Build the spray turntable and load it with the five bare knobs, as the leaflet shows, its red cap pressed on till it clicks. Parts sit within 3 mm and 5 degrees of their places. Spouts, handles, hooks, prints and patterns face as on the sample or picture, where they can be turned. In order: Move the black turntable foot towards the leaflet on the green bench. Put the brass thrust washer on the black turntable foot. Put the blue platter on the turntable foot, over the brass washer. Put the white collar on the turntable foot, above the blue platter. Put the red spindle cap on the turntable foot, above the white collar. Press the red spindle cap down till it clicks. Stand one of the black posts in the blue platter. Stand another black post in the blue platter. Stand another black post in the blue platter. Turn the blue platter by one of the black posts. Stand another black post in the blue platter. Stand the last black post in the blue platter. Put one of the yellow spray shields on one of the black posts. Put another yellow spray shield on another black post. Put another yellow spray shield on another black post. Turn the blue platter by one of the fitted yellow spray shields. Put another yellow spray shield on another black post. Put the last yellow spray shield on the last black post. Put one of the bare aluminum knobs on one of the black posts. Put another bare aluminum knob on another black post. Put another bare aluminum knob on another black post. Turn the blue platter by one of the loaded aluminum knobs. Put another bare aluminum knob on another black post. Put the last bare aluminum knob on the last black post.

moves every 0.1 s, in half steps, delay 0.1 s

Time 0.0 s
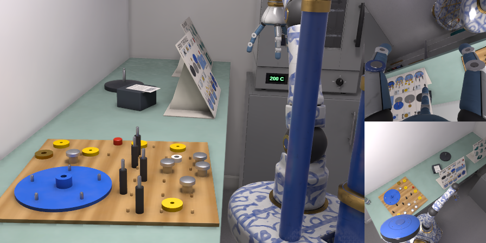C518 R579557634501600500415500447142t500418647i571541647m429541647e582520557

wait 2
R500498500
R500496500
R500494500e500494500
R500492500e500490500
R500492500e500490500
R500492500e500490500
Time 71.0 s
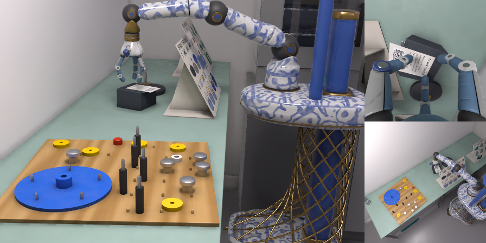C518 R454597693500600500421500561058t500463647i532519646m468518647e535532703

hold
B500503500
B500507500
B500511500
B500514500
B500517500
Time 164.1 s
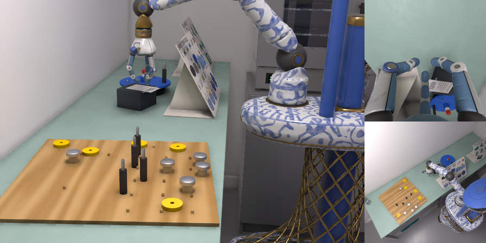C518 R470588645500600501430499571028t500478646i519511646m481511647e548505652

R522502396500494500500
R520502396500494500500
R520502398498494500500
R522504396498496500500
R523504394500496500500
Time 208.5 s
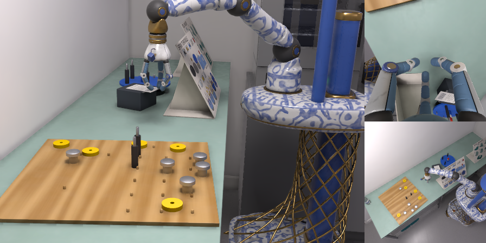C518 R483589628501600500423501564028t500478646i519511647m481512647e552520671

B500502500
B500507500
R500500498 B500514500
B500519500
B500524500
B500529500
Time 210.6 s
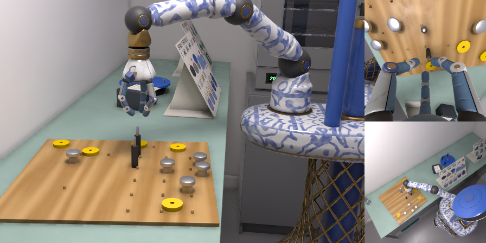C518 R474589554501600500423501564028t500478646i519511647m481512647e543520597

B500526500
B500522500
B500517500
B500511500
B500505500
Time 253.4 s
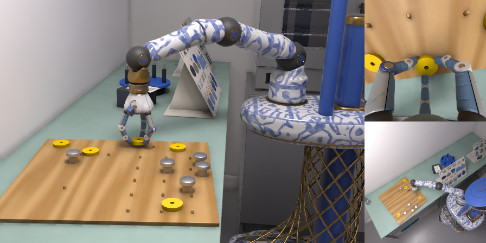C518 R472618580501600500423501564042t500473646i526515646m474515646e539537624

R497458577500504500500
R497470600500506500500
R494476609500506500500
R496478610502506500500
R496478610
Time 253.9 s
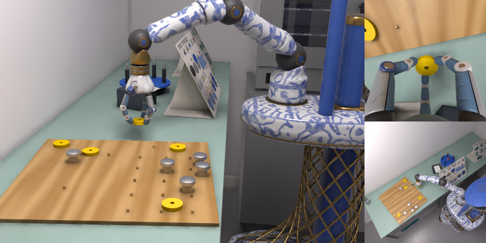C518 R471609601500600499426501567042t500473646i526515646m474515646e541522635

R494476609500504498500
R494476609500506498500
R494478609502506500500
R494478609502506500500
R494476609500506498500
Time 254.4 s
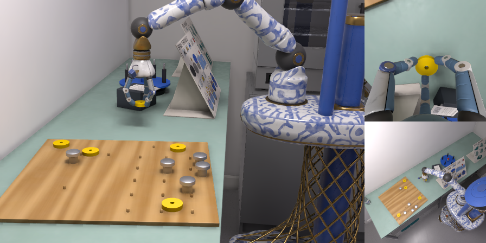C518 R469602635500600500429500571042t500473646i526515646m474515646e544511652

R495476607500504498500
R497478608502504500500
R498478610502506500500
R500476611500506500500
R507478608500506500500
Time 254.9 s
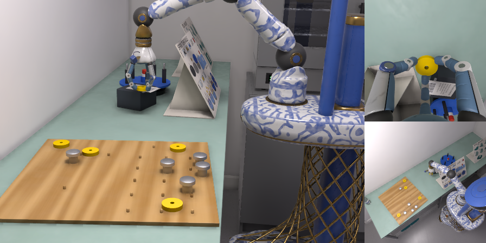C518 R468596665500600500433500574042t500473646i526515646m474515646e545507665

R511478607502506500500
R515476608502504500500
R515476608500504498500
R515478610500506498500
R515480610502506500500
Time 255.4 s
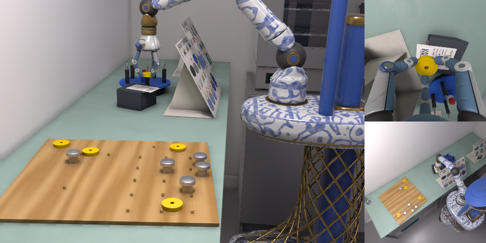C518 R471590692500600499436501577042t500473646i526515646m474515646e547506674

R515478608502506500500
R516476606500506500500
R517478608500506500500
R517478608
R520478607502504500500
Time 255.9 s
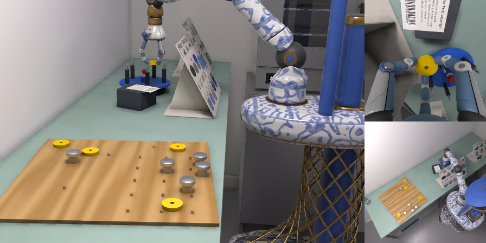C518 R475584722500600499441501581042t500473646i526515646m474515646e547508687

R524480606502506500500
R529484603500506500500
R531494593500506500500
R520516560
R507532522
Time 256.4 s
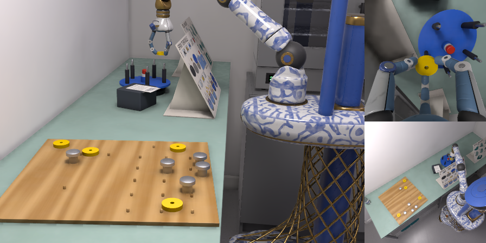C518 R482580753500600499445501584042t500473646i526515646m474515646e546517704

R501526504
R500512500
R500504500
hold
hold
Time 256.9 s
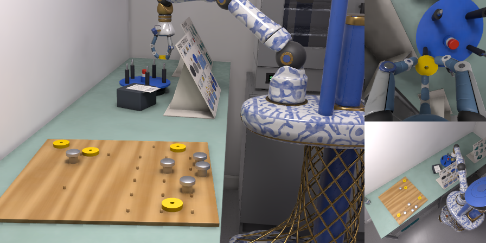C518 R482585754500600500445500584042t500473646i526515646m474515646e546517704

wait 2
R502514498
R504526499
R502524498
R500516498
R500514498
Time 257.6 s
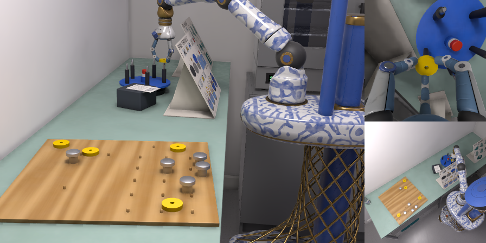C518 R483589754500600500445500584042t500473646i526515646m474515646e546517704

R500514500
R500510500
hold
hold
hold
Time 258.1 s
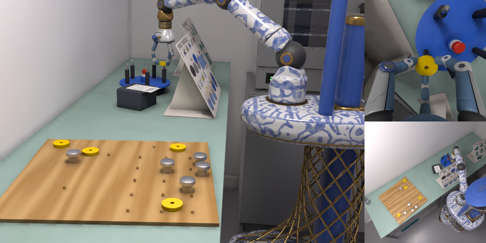C518 R483592753500600500445500584042t500473646i526515646m474515646e546517704

hold
R502512502
R502526502
R500526502
R498516500
R500508500
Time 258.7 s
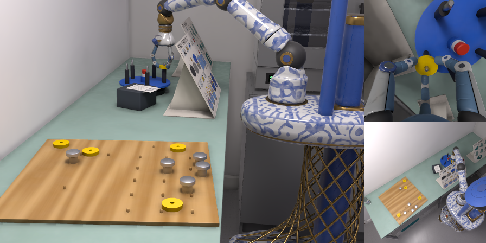C518 R483596754500600500445501583042t500473646i526515646m474515646e545518704

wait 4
Rt500503499i495497499m505498499
R500502500t500500499i499500500m501500500
Rt500499500i501500500m499500500
Rt500498500i501501500m498501500
Rt500498500i502501500m498501500
Rt500497500i502501500m497502500
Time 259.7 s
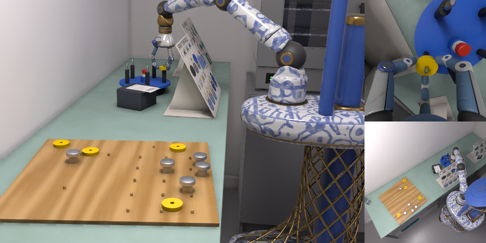C518 R483597754500600500445500584045t500471646i528516647m472516647e545518704

Rt500493500i505503500m495503500
Ri503502500m497502500
Rt500495500
hold
R500492500
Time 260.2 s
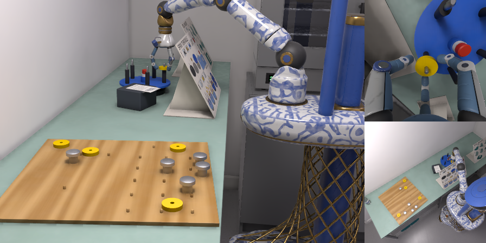C518 R483597754500600500445500584056t500464646i531518647m468518647e545519704

R500478500
R499458496
R497440487
R486444462500498500500
R471466428500496500500
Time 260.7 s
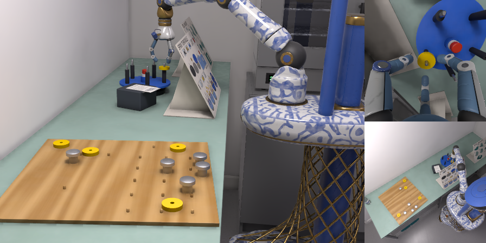C518 R482586750500600500444500583057t500464646i531518647m468518647e546515701

R464486404500494500500
R468496393500494498500
R475502390500494498500
R479506391500494500500
R481510391
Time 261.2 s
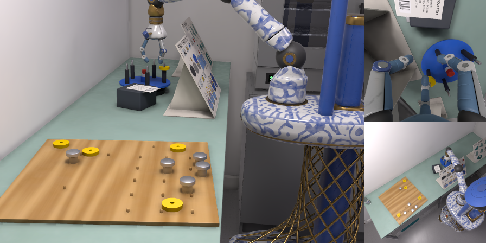C518 R474585721500600501440500580057t500464646i531518647m468518647e546509687

R483516392498496500500
R485518390498494500500
R485518390500494500500
R485518392500494500500
R485518390498494500500
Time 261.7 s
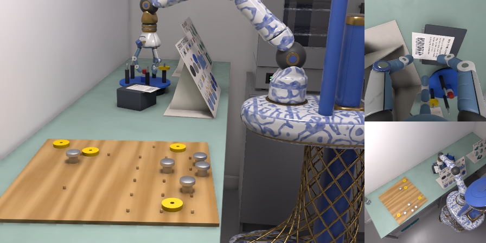C518 R470589694500600501436500577057t500464646i531518647m468518647e546506676

R485520390498494500500
R487520391500494502500
R493518390500494502500
R503518392498494500500
R517520395498494500500
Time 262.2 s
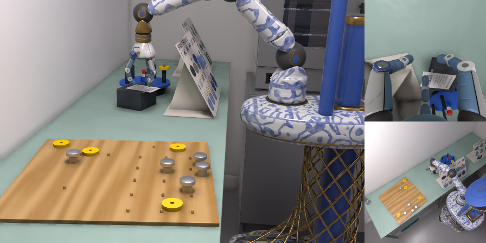C518 R468595660500600501432500573057t500464646i531518647m468518647e545508661

R529520396500496500500
R537518396500496500500
R539518396500494500500
R541518398498494500500
R541518398498494500500
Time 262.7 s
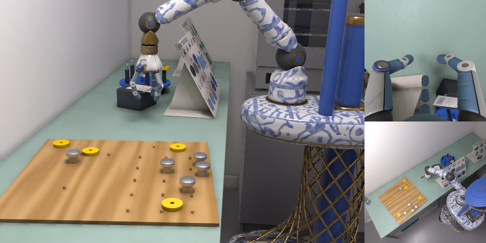C518 R476600634500600501429499570057t500464646i531518647m468518647e549506652

R541518398500494500500
R541518396500494500500
R541518396498494500500
R541518398498494500500
R539518398500494500500
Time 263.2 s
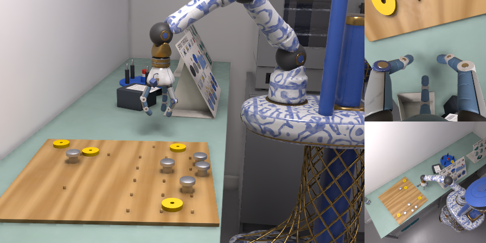C518 R488606606500600501425500566057t500464646i531518647m468518647e553507640

R541518398500496500500
R541518398498496500500
R540520402498494500500
R532526421500494500500
R519536453
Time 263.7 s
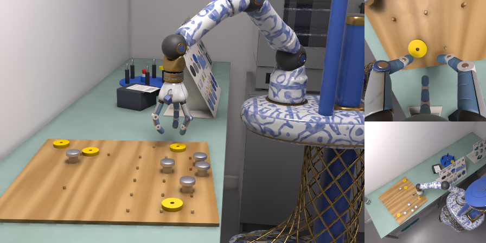C518 R499611578500600501421500562057t500464646i531518647m468518647e556513626

R507532479498498500500
hold
R500502500
hold
hold
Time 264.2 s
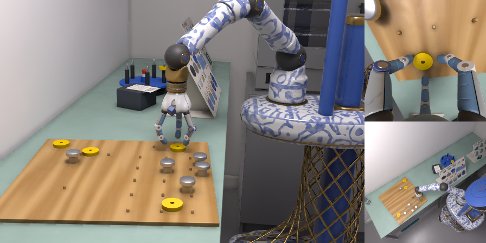C518 R501616574500600500421500561057t500464646i531518647m468518647e555517622

hold
R505514503500498502500
R511530505
R510530502
R504522501
R500512500
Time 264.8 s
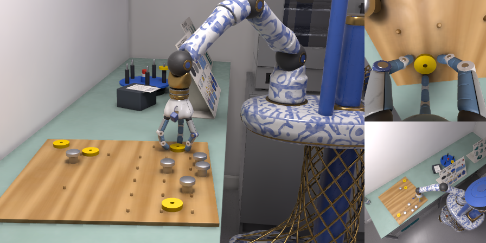C518 R502622574500600500420499560057t500464646i531518647m468518647e555518621

R500508500
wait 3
R500504500t500504500i496498500m504498500
R500502500
R500500500t500504500
Rt500504500i496498500m504498500
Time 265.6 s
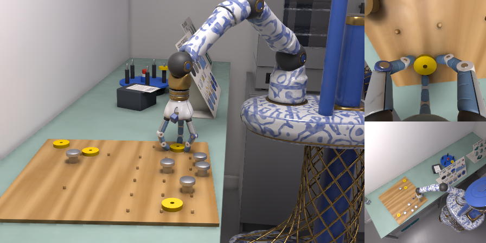C518 R502622574499600500420499560051t500467646i529517646m470517646e555518621

Rt500504500i496498500m503498500
Rt500504500i496498500m503498500
Rt500501500i501500500m503498500
Rt500499500i501500500m503498500
Rt500503499i496498499m502499499
R500496500t500507498i491495497m506497498
R500490500t500509497i489494496m507496497
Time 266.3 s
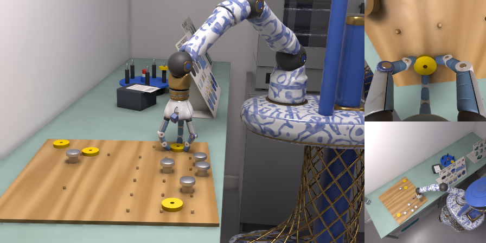C518 R502622574499600500420499560045t500469647i528516647m474515646e555518621

R500484500m508496498
R499478504t500507498i492494497
R494464517
R486452536m508495497
R474458564
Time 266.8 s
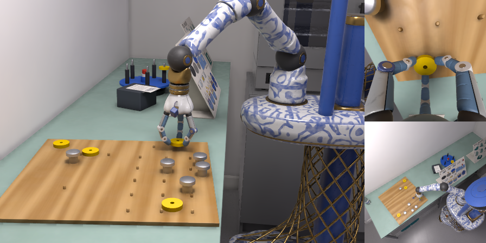C518 R501615577499600500420499560042t500471646i526515646m475515646e556513625

R465470586
R460476598
R462478598
R462478598
R460478598
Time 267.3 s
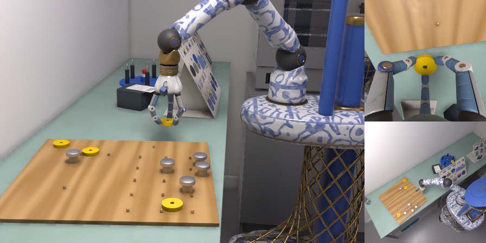C518 R493608598500600500420500560042t500471646i526515646m475514646e555507636

R460476598500500500500
R460478598
R462478598
R460478596
R460476596
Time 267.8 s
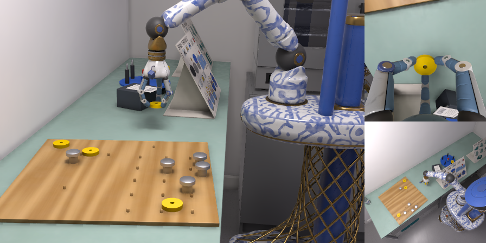C518 R480601628500600499420500560042t500471646i526515646m475514646e551504651

R462478598
R462478598
R466478599
R472478600m506495498
R480478602
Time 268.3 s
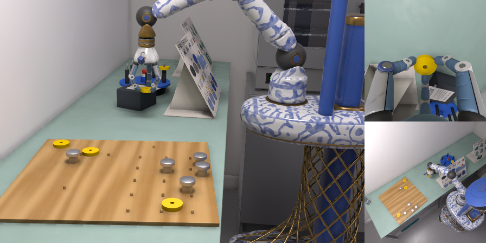C518 R470595655500600499420500560042t500471646i526515646m475514646e547506662

R487478604
R493478605
R495476605
R498478604
R500478604
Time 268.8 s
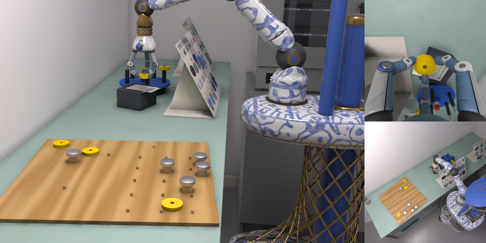C518 R467589681500600499420500560042t500471646i526515646m475514646e545507672

R497478606
R497478606
R497478606
R498478604
R498480604i493494498m507495497
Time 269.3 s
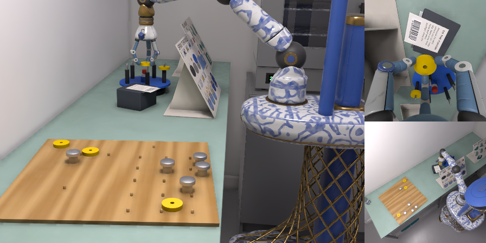C518 R466583711500600499420501560042t500471646i526515646m475514646e543512685

R498486602
R498496594
R500516557
R500532520
R500526502
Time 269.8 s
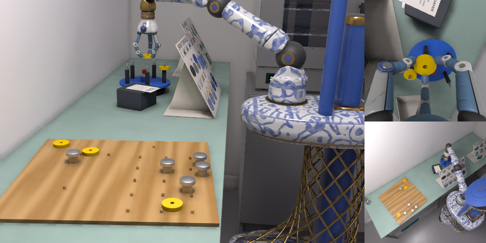C518 R466581735500600499420501560042t500471646i526515646m475514646e538525699

R498512500
R500504500
hold
hold
hold
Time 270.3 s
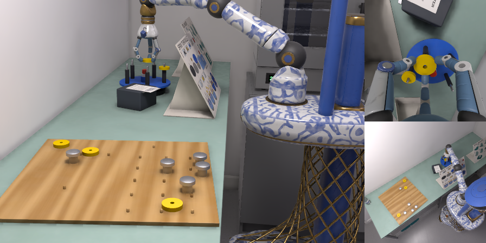C518 R465585736500600500420501560042t500471646i526515646m475514646e538525699

hold
R497512497
R495524497
R497524497
R500518498
R502514500
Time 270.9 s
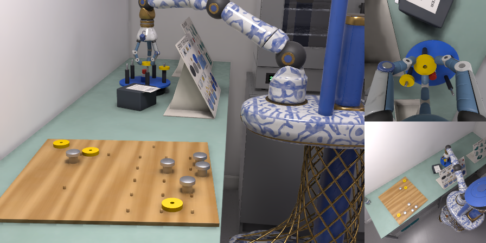C518 R465590735500600500420501560042t500471646i526515646m475514646e537525699

R500514500
R500508500
hold
hold
hold
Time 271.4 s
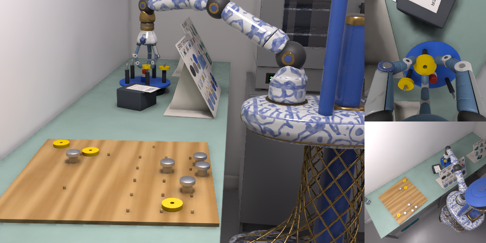C518 R465592735500600500420500560042t500471646i526515646m475514646e537525699

hold
R500514500
R500526502
R500524500
R502518500
R502510500
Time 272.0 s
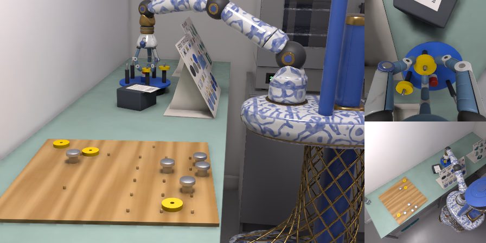C518 R465597735500600500420501560042t500471646i526515646m475514646e537526699

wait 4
Rt500504499i496497499m503497499
Rt500499500i499500500m501500500
Ri501500500m499500500
Rt500499500i502501500m499501500
Rt500498500i502501500m498501500
Rt500497500i503502500m497502500
Rt500495500i504502500m495503500
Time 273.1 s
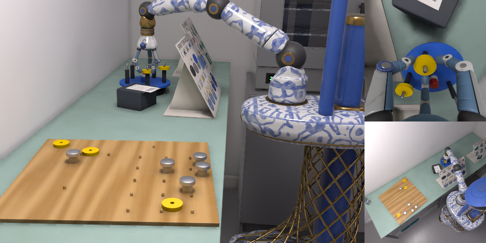C518 R465598735500600500420501560048t500468647i529516647m473515646e537526699

Ri503502500
hold
Rm499501501
R500492500
R500478500
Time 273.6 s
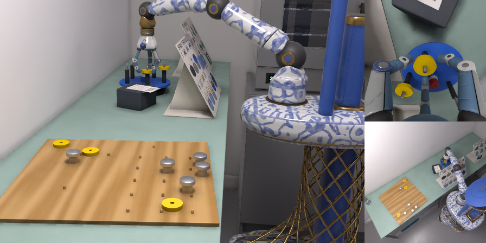C518 R465597735500600500420501560056t500464647i532518647m469518646e537526699

R501460496
R503442488
R502444462
R502466425
R502488398
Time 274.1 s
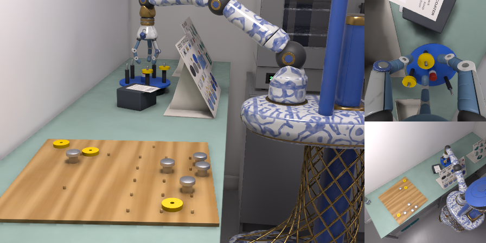C518 R465586729500600500420500560056t500464647i532518647m469518647e539522696

R502502388
R502510388
R502512390
R504512390
R504512390
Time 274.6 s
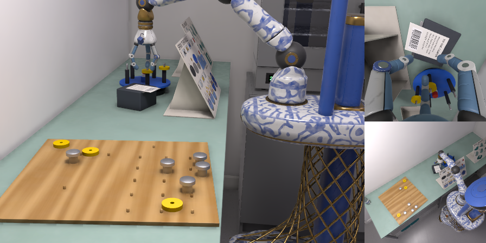C518 R466587699500600500420500560056t500464647i532518647m469518647e543510681

R504514390
R502512390
R501512392
R504514390
R510514392
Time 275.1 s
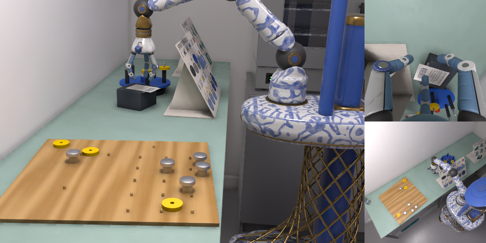C518 R467591668500600500420500560056t500464647i532518647m469518647e546507667

R519512394
R527512395
R535512395
R539512398
R539512398e519496453
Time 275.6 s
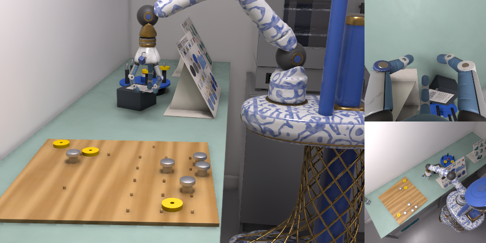C518 R474595639500600500420500560056t500464647i532518647m469518647e549505655

R539514396
R539514396
R539512398
R539512398
R537514398
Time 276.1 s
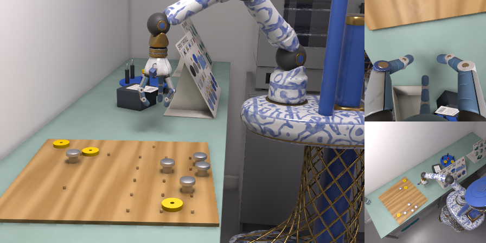C518 R485598610500600500420500560056t500464647i532518647m469518647e554505643

R537514398
R539514398
R541512398
R539512398
R539514398
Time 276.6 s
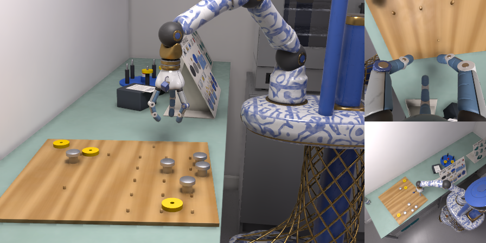C518 R497603579500600500420499560056t500464647i532518647m469518647e557512627

R539514398
R538512400
R531510413
R525510434
R515506460
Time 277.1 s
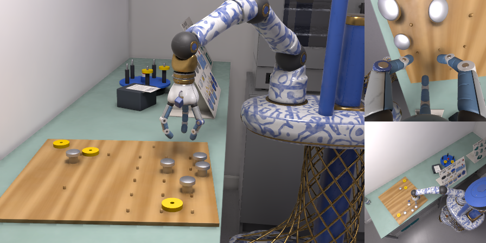C518 R507606554499600501420499560056t500464647i532518647m469518647e559523614

R508502483
R500500498500500498500
hold
hold
hold
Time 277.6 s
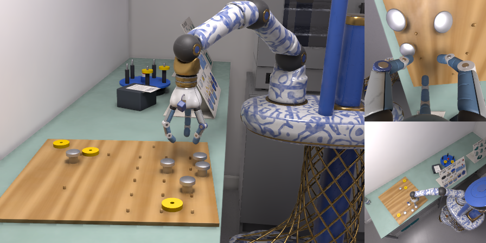C518 R508606552500600501420500560056t500464647i532518647m469518647e559525612

B500501500
B500506500
B500512500
R500500498 B500518500
B500523500
B500529500
